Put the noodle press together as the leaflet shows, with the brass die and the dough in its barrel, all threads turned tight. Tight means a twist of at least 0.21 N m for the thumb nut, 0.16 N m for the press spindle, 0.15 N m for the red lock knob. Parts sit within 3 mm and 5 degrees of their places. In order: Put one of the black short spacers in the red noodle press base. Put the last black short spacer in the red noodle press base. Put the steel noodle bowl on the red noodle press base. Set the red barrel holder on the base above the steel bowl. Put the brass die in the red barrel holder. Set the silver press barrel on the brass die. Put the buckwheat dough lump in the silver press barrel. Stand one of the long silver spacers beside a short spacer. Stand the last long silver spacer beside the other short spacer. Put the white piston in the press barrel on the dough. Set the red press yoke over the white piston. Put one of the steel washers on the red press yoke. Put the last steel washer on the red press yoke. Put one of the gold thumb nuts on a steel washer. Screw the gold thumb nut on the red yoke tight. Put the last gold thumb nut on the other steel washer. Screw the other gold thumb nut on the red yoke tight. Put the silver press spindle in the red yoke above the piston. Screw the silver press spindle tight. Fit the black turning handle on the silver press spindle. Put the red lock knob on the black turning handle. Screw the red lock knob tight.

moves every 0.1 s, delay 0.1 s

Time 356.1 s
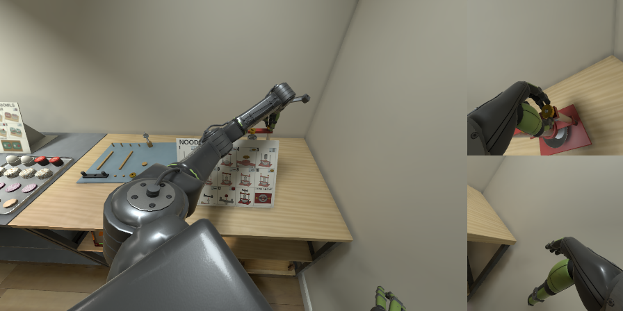C543 R588644253545582535564443551096t515488623i521606624m504606625r487607622l472604602e590605161 L545600412500600501519501402026t514473624i524431625m506434625r490460566l479461559e486577347 E551543

L497499499500552500500t502484496i499507499m500506498l501500497
L497498500500555499500t500488497r500500497
L498498500500554499500t499488496i499507498m500506498r500500497l501499498
L499498500500552499500l500500498e490490504
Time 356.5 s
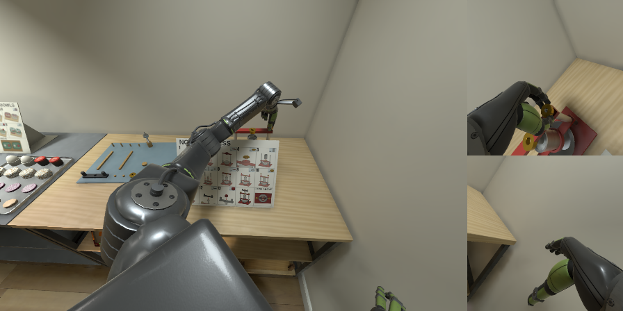C543 R588644253545582535564443551096t515488623i521606624m504606625r487607622l472604602e591605160 L545600412500600501439501420021t517469623i524432625m506434625r491460562l479461556e473578349 E551543

L500498500500549499500t498487496i499509497m500508497r500500497l500500498
L499498500500547499500i499509498r500500497l500500498
L499498499501536499500
L500498499501518499500m500507498r499499498l500499498
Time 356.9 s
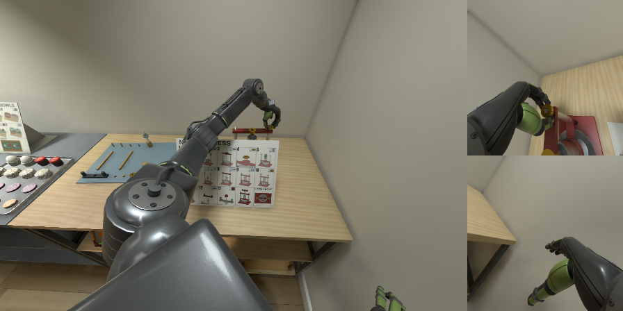C543 R588644253545582535564443551096t515488623i521606624m504606625r487607622l472604602e590605160 L544600412501600500405501470020t516469623i524433625m506435624r491460559l479460554e477573350 E551543

hold
Lt498491498i499505499m500504499
L499498499t498490497i499506498m500505498r500499499l500499499
Lt499495499i500503499m500503499
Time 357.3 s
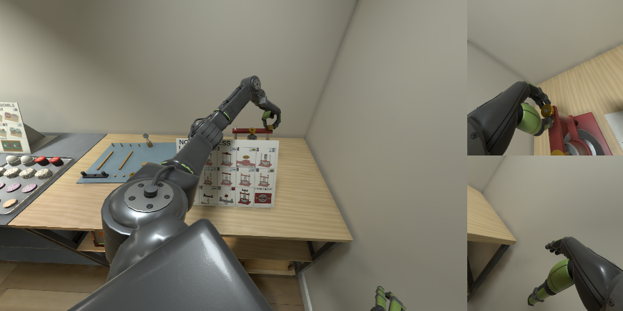C543 R588644253545582535564443551096t515488623i521606624m504606625r487607622l472604602e590605161 L544600412501600501402502479021t516470624i524433625m506435625r490459557l478459552e478572350 E551543

Lt501500500i500501500m500501500r500500501l500501500
Lt500502500i500498500m500498500r500501501l500501501
Lt500502500i500498500m500497500
hold
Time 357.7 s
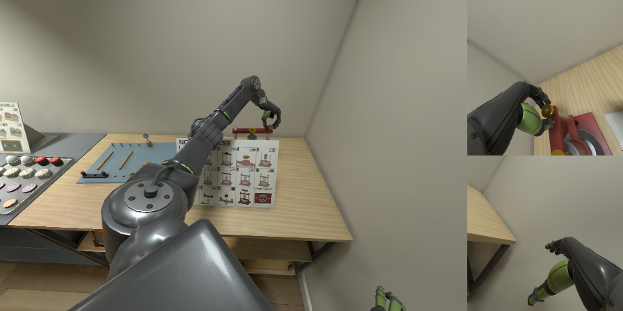C543 R588644253545582535564443551096t515488623i521606624m504606625r487607622l472604602e590605160 L544600412501600501402501478025t516472624i524431625m506433625r490460558l478460552e478572350 E551543

Lm500499500
L501497498500500501500
L502495498500500502500
Lt500501500
L501497498t499502500m500499500r500500502l501501503
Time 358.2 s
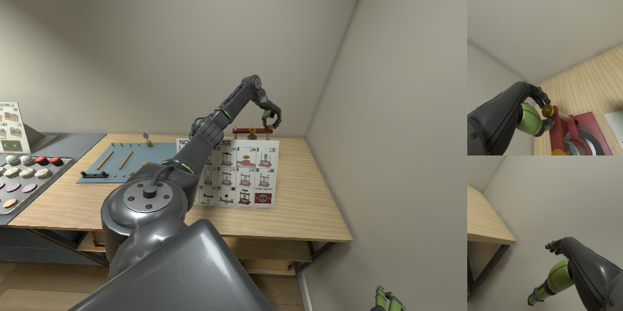C543 R588644253545582535564443551096t515488623i521606624m504606625r487607622l472604602e590605160 L545599412500600500402500478027t516473624i524430625m506432625r490460558l478460552e479571350 E551543

Lt499502500
L500498498t499502500l501501504
Lr500500502l500500504
Lt500502500
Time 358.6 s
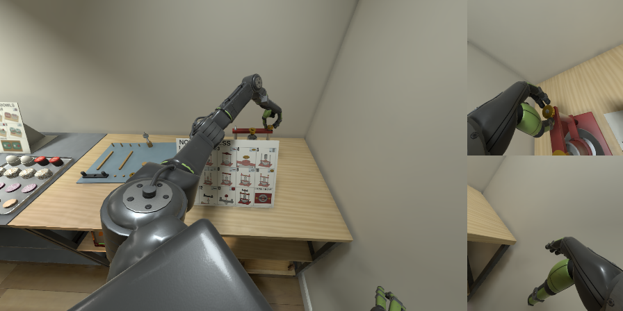C543 R588644253545582535564443551096t515488623i521606624m504606625r487607622l472604602e590605160 L545599412500600500402500479029t515475624i524430625m506431625r490460560l479461556e479571350 E551543

Lr500500502
L500499498500490500500r500500502l501500501
L500499498499472500500r500500502l501500501
L499499497499458500500r500500502
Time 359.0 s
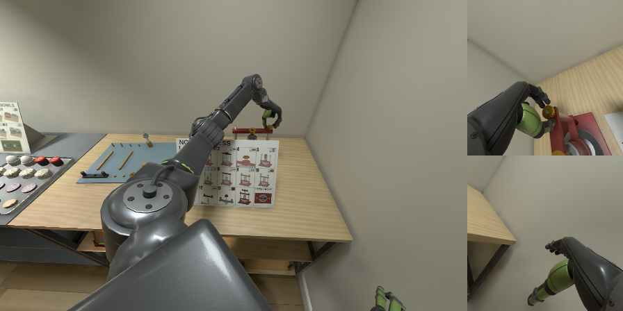C543 R588644253545582535564443551096t515488623i521606624m504606625r487607622l472604602e590605160 L545599412499600500408499460031t515476624i524430625m506431625r490460563l479461559e476573350 E551543

L500499497500453500500r500500502
L501498497500453500500r500500502
L502498498500453500500
L502499499500452500500t500497500i499504500m500505500r500500501
